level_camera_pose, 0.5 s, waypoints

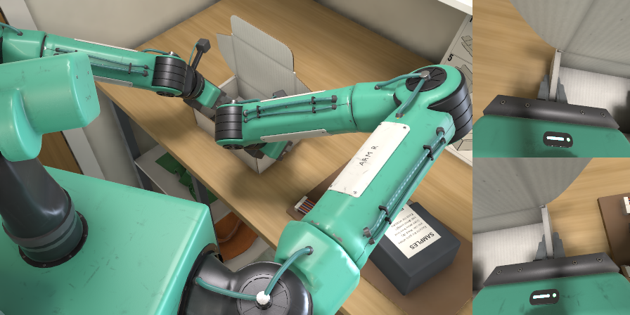R 30 879 783, 48 77 43, 67 0 -75, 9. L -109 876 941, 48 76 43, 67 0 -74, 9. Base. Camera 909, -7 76 65, 100 9 0
R507720446548577543567500425009 L473719485548576543567500426009 B500500500

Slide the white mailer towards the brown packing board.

R520719432548577543567500426008 L485719471549576542566499425008
